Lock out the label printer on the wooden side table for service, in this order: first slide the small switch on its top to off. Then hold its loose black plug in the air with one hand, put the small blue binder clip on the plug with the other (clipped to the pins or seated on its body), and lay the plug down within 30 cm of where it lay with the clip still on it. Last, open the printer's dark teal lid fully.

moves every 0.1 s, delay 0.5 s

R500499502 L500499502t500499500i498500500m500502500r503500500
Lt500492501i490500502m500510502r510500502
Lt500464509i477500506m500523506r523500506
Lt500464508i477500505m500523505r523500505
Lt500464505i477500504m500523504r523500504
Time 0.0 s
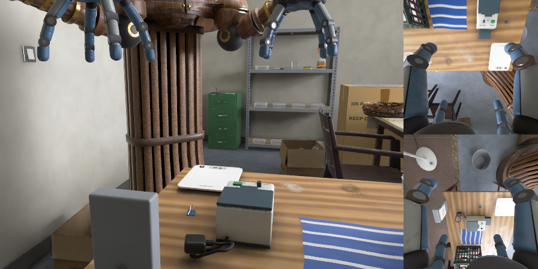C512 R446494421500600500585500552196t500390679i609500679m500609679r391500679e357438474 L560491463500600500415500448196t500610679i610500679m500390679r390500679e610421555

Lt500459497i477500502m500523502r523500502
Lt500456489i477500500m500523500r523500500
Lt500457483i477500499m500523499r523500499
Lt500461477i479500498m500523497r521500498
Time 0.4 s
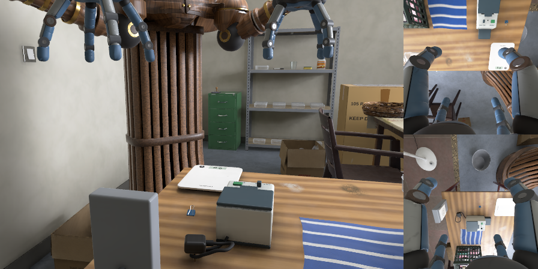C512 R445494421500600500586500552196t500390679i609500679m500609679r391500679e357438474 L560491463500600500414500448161t500587685i594500683m500406683r406500683e610421555

Lt500470481i482500499m500522496r518500499
Lt500476484i484500499m500522495r516500499
Lt500480486i484500498m500521493r516500498
Lt500480478i484500497m500521492r516500497
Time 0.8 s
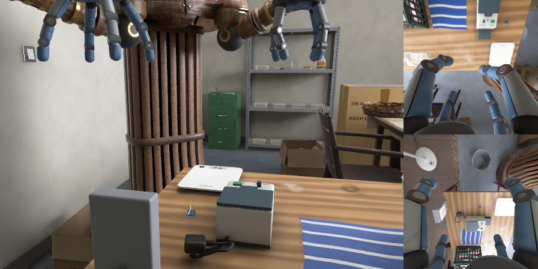C512 R446494421500600500586500552196t500390679i609500679m500609679r391500679e357438474 L560491463500600500414500448078t500532680i565500685m500435685r435500685e610421555

Lt500480472i484500496m500520491r516500496
Lt500484475i487500497m500519490r513500497
Lm500518488r508500498
L501499503t500496494i496500499m500517487
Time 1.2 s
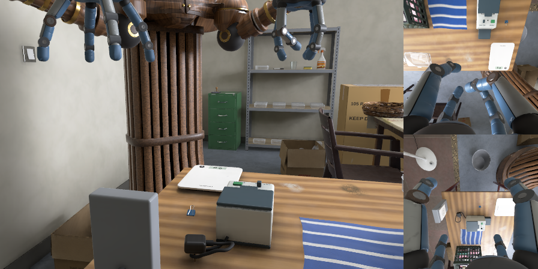C512 R446494421500600500586500552196t500390679i609500679m500609679r391500679e357438474 L560491463500600500414500448010t500492656i543500684m500462680r457500684e610421555

Lm500516486
Lm500515486
L501499502m500514485
Lm500514485
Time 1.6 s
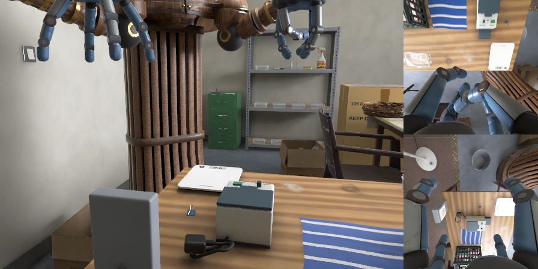C512 R446494421500600500586500552196t500390679i609500679m500609679r391500679e357438474 L560491463500600500414500448000t500468625i525500680m500487669r475500680e610421555

Rt500503499i497500499m500497499r503500499 Lm500513485
Rt500519505i478500506m500478506r522500506 Lm500512485
Rt500536509i477500506m500477506r523500506 Lm500512484
Rt500536506i477500504m500477504r523500504 Lt500499502m500512484
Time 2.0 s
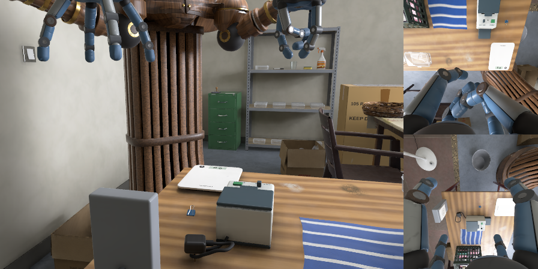C512 R446494421500600500585500552196t500390679i609500679m500609679r391500679e357438474 L560491463500600500415500448000t500466620i523500679m500501656r477500679e611421555

Rt500538501i477500502m500477502r523500502 Lm500511484
Rt500543493i477500501m500477501r523500501 Lt500499504m500511484
Rt500543487i477500500m500477500r523500500 Lm500511484
Rt500541480i477500498m500477498r523500498 Lm500510484
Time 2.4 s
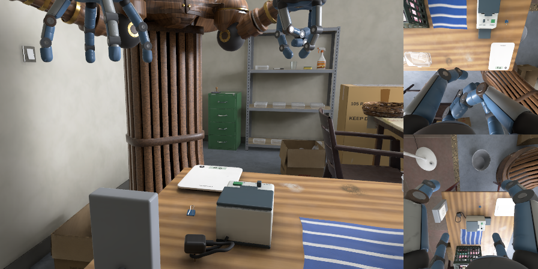C512 R446494421500600500585500552175t500403682i597500682m500597682r403500682e357438474 L560491463500600500415500448000t500467619i523500679m500505648r477500679e611421556

Rt500534481i477500497m500477497r523500497
Rt500526485i482500496m500478495r518500496 Lm500510486
Rt500521487i487500496m500478494r513500496
Rt500520486i493500497m500479493r507500497
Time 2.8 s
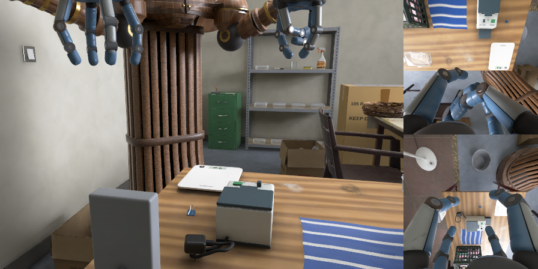C512 R446494421500600500585500552091t500458683i568500685m500568685r432500685e357438474 L560491463500600500415500448000t500466617i523500679m500506643r477500679e611421556

Rt500520476m500480491 Lt500500505
Rt500521471m500481490
Rt500515477m500481488 Lt500500506
R501498502t500508486m500482488
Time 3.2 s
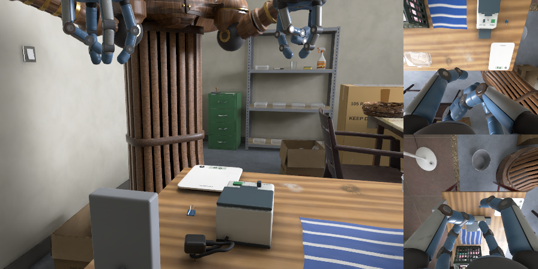C512 R446494421500600500585500552019t500502660i542500682m500540681r458500682e357438474 L560491463500600500415500448000t500466616i523500679m500507640r477500679e611421556

R501498503m500483487
Rm500484486
Rm500485485
Rm500486485
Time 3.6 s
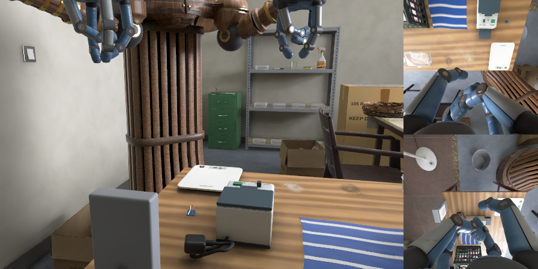C512 R446494421500600500585500552000t500529630i538500679m500515670r462500679e357438474 L560491463500600500415500448000t500466616i523500679m500507640r477500679e611421556

Rm500487485
Rt500501502m500487485 L500500501500501500500t500500505
Rm500488484 L499502501499503500500e501510494
Rm500488484 L497505499499507499500t500500506e503519491
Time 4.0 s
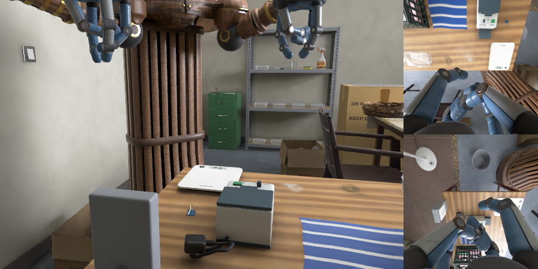C512 R446494421500600500586500552000t500533621i538500679m500500658r462500679e357438474 L560491463500600500415500448000t500466616i523500679m500507640r477500679e611421556

Rm500489484 L496508497498510498500e501520489
Rm500489484 L495511495498513497500
Rt500501504m500490484 L494513495497516497500
R500498502m500490484 L493513494497518497500
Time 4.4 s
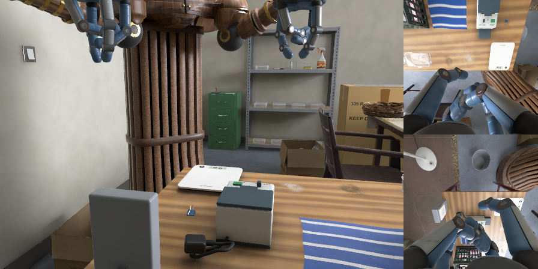C512 R446494421500600500585500552000t500533619i538500679m500495649r462500679e357438474 L560491463500600500414500449000t500466616i523500679m500507640r477500679e611421555

L493514494497518496500
Rm500490484 L493514494497518496500
L493514494497518497500e497509492
L493514494497517497500e497508493
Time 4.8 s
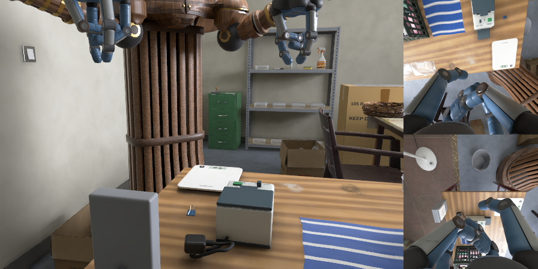C512 R446494421500600500585500552000t500533617i538500679m500493643r462500679e357438474 L559495461503600498407502464000t500465615i523500679m500507639r477500679e611428552

L493514494497517497500e497509493
L493514494497518497500e498511493
L493514494497518497500e498511493
L494514494497518496500e499510495
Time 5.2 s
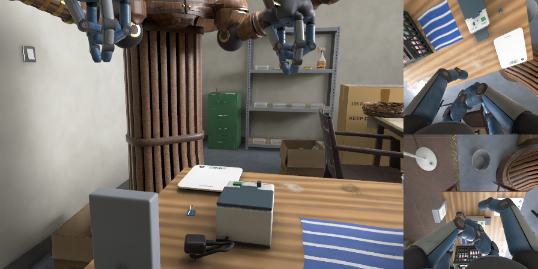C512 R446493421500600500585500552000t500534616i538500679m500494641r462500679e357438474 L555502457507599492401506491000t500466616i523500679m500507639r477500679e611432549

L494514494496518496500e499510495
L493514494496518497500e499510495
Rt500500505 L493514494497518497500
L494514495497518497500
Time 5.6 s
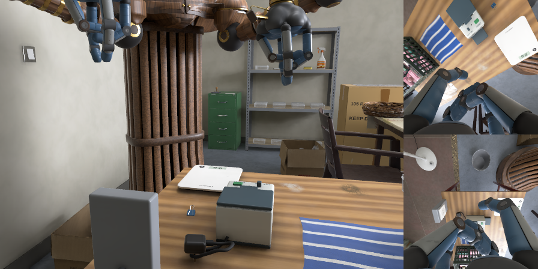C512 R446493421500600500585500552000t500534616i538500679m500493639r462500679e357438474 L552508454509599486402511518000t500465615i523500679m500507639r477500679e610435547

Rt500500506 L494514494497517497500
L494514494497517497500
L493514494497518497500e499510496
L493515494497518497500e499508497
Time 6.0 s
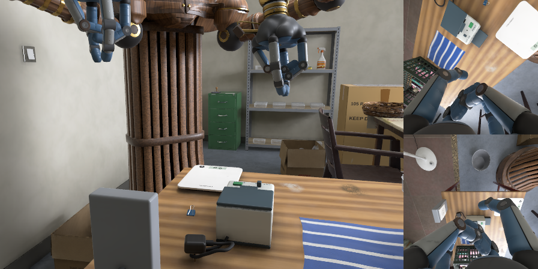C512 R446493421500600500585500552000t500534616i538500679m500493639r462500679e357438474 L549515450510597479412518543000t500466616i523500679m500507639r477500679e609439545

L494514494497518497500
L494514494497518497500
L494514494497518497500
L493514494497518497500
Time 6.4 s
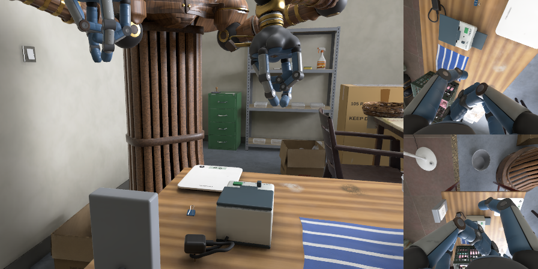C512 R446493421500600500585500552000t500535616i538500679m500493639r462500679e357438474 L546521446508596474427524564000t500465615i523500679m500507639r477500679e610444543

L493513493496517497500t500500506e499509497
L494514494496517497500
L494514494497518497500
L494514494497518497500
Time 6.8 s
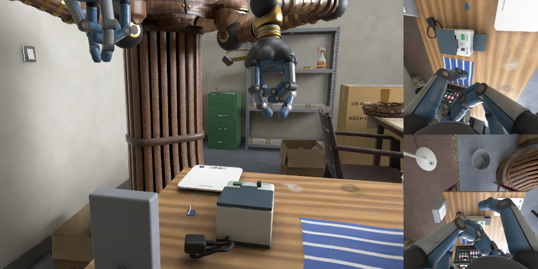C512 R446493421500600500585500552000t500534616i538500679m500493640r462500679e357438474 L543528443505595468449530581000t500466616i523500679m500507640r477500679e610447542

L494514493497518497500
L494514494497518497500e498510497
L494514494497517497500
L495512494497516497500
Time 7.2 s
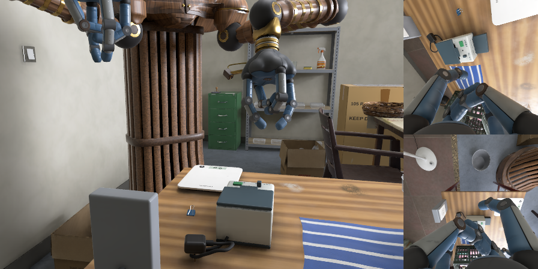C512 R446493421500600500585500552000t500534616i538500679m500493639r462500679e357438474 L540535439500593463474535590000t500465616i523500679m500507640r477500679e610452541

L495511495497514497500
L496508497498511498500
L497505498499507499500
L499502500499504500500
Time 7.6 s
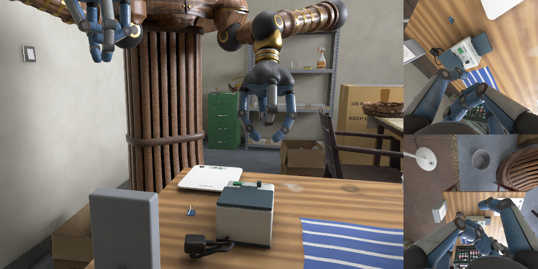C512 R446494421500600500585500552000t500534616i538500679m500493640r462500679e357438474 L537541435495592461501540592000t500465615i523500679m500507639r477500679e609457540

hold
hold
hold
hold
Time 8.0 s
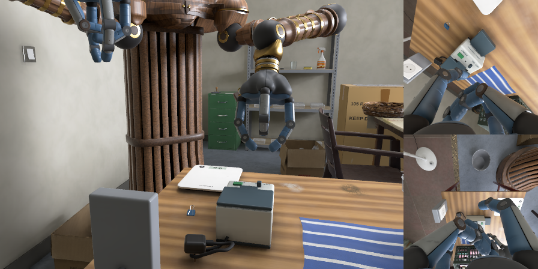C512 R446493421500600500585500552000t500534616i538500679m500493640r462500679e357438474 L535546433490591459520542589000t500465616i523500679m500507640r477500679e609461539

hold
hold
L500503498
L499509495e493505493
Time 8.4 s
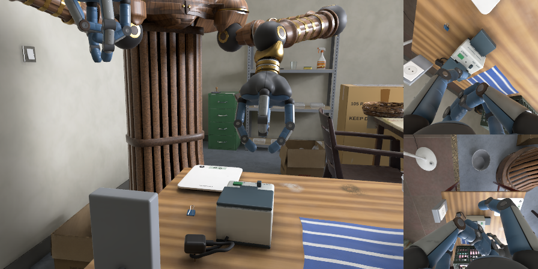C512 R446493421500600500585500552000t500534615i538500679m500493639r462500679e357438474 L535546432489591459522542588000t500465615i523500679m500508639r477500679e609462539

L497518490
L497524487
L497527487
L498524490499499499500e486516488
L499520494m500509487e489512491
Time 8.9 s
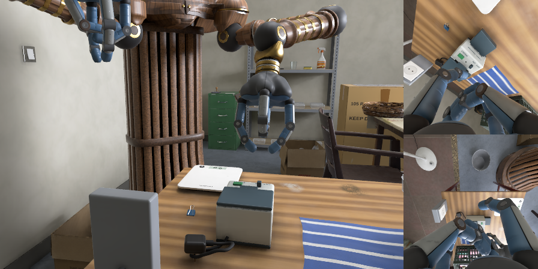C512 R446493421500600500585500552000t500534616i538500679m500493640r462500679e357438474 L535547432489591459522542588000t500465616i523500679m500507640r477500679e609462539

L500515497499500500500e495511497
L505509499
L508502499
L509500499
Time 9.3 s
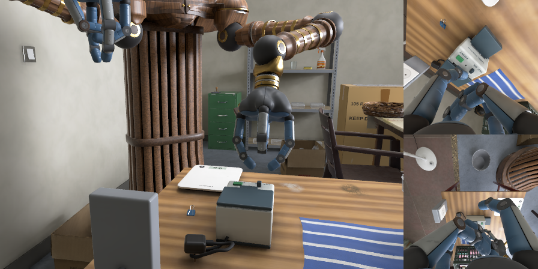C512 R446494421500600500586500552000t500535615i538500679m500493639r462500679e357438474 L533557426489591460522542588000t500465615i523500679m500508639r477500679e604468535

L510499499
L509499499i497500499
L507500500i496500498
Li495501498
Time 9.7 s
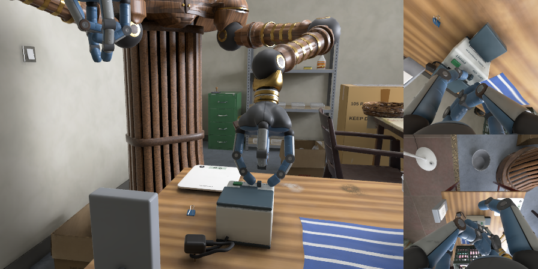C512 R446493421500600500585500552000t500534616i538500679m500493640r462500679e357437474 L534564424490591459522542588000t500465615i523500679m500507640r477500679e602472533

L501499501i494501497
L501499501
Li493501497
L501498501i492501497
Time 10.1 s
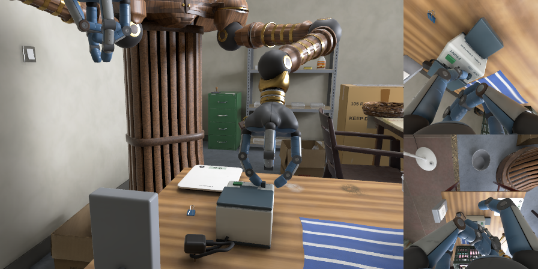C512 R446493421500600500586500552000t500535615i538500679m500493639r462500679e357438474 L538564423490591459522542588000t500465615i524500679m500507639r478500679e603473534

L501494502
L498488503i492501496
L491480506499500500500i492500496e499488499
L480476511498499500500i498499499e498485498
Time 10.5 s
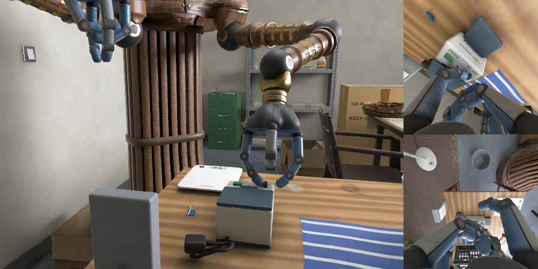C512 R446493421500600500585500552000t500535616i538500679m500493640r462500679e357438474 L538564423490591459522542588000t500465615i523500679m500507640r478500679e604473535

L467480517497499501500i505499502e495488495
L457489523495499501500i506499503
R500498501 L453496525494498501500i505500502
L453505526495498501500e487511490
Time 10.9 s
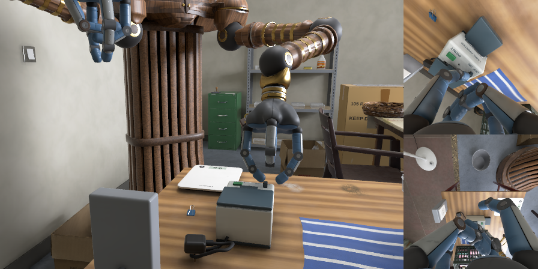C512 R446493421500600500585500552000t500535615i538500679m500493639r462500679e357438474 L538561423490591459521543588000t500465615i517501676m500507639r478500679e604472535

L456516525495499502500e485518489
L459523523495499502500e484522489
L464524520496499501500
L469519517496499501500
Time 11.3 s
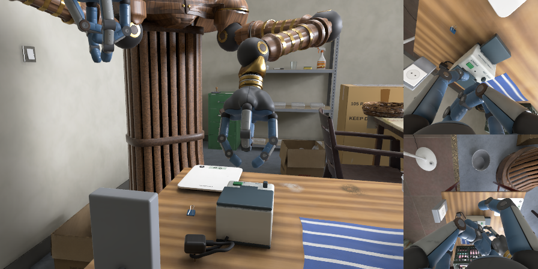C512 R446493421500600500586500552000t500534616i538500679m500493640r462500679e357438474 L522554430490588453519548585000t500465615i520500678m500507639r478500679e603466534

L480515513
L488509509
L495503504499500500500
hold
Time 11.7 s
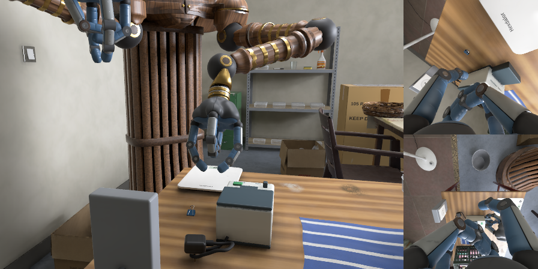C512 R446494421500600500585500552000t500535615i538500679m500493639r462500679e357438474 L503562440490584447516554582000t500465615i522500678m500507639r478500679e598473530

hold
hold
hold
hold
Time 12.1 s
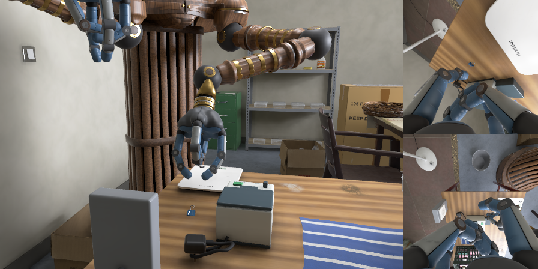C512 R446493421500600500585500552000t500534615i538500679m500493640r462500679e357438474 L495567444490582444515557581000t500465615i522500678m500507639r478500679e593481527

hold
hold
Rm500491487 L500499500
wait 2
Rt500500506
L501500501t500502502m500503495
L500503499
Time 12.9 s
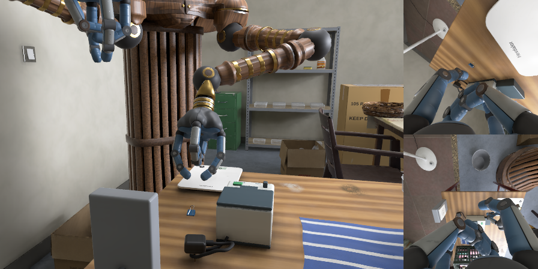C512 R446493421500600500586500552000t500535615i538500679m500492639r462500679e357438474 L495568444490582444515557581000t500465615i522500678m500508639r478500679e593481527

L499508495t500501503
L497516490t500500504m500503495e489509495
L497523486t500500505e486513494
L497524486t500500506e488516496
L498523490e489516497
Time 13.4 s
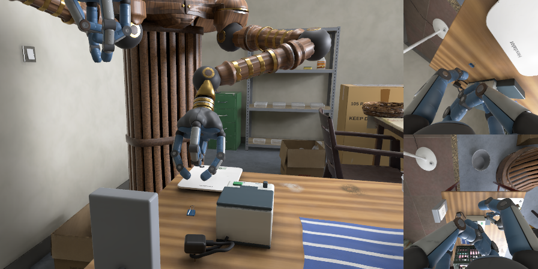C512 R446493421500600500585500552000t500535615i538500679m500493639r462500679e357438474 L495568443490582444515557581000t500466615i522500678m500507639r478500679e592481527

L499518494e491513498
L500514498t500502503m500503495e495511500
R500499502 L500511500t500502502e496509500
L500509501e497507500
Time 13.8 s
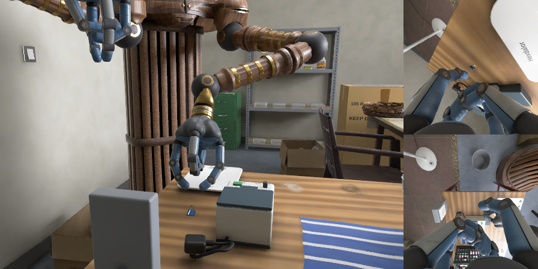C512 R446493421500600500585500552000t500535615i538500679m500492639r462500679e357438474 L494574439490582444515557581000t500466615i522500678m500507639r478500679e589485525

Lm500503495e497504499
L500501501t500500504i501500501
Lt500500505i502501502m500503495
Lt500500506i502502502r500501500
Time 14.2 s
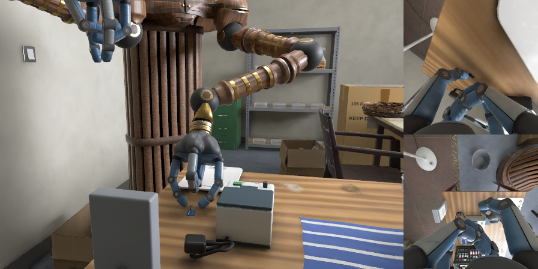C512 R446493421500600500585500552000t500535615i538500679m500493639r462500679e357438474 L493583435490582444515557581000t500466615i522500678m500507640r478500679e585491525

Lt500500506i503502502
L501500500t500500507i505503502
L501499500t500501506
Lt500502503i505503502m500503495
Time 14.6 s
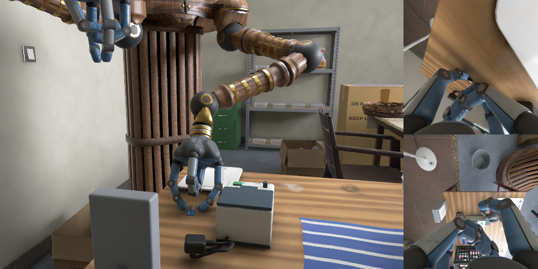C512 R446493421500600500586500552000t500535615i538500679m500492639r462500679e357438474 L493585435490582444515557581000t500466614i521499678m500507639r478499679e585492525

L500499501t500502502i505503502
Li505502502
Lt500501503i505501502m500503495
Lt500500504i503500501r503500500
